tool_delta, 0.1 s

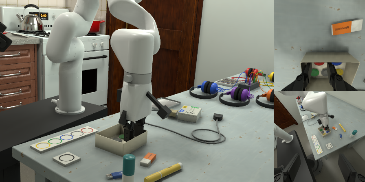R -289 77 678, 63 62 48, 46 21 -86, 89. L 13 345 833, 0 100 0, -56 0 -83, 38. Camera 1187, 2 26 97, 100 -6 0

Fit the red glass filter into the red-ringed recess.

R500500500 L500500511500501500500
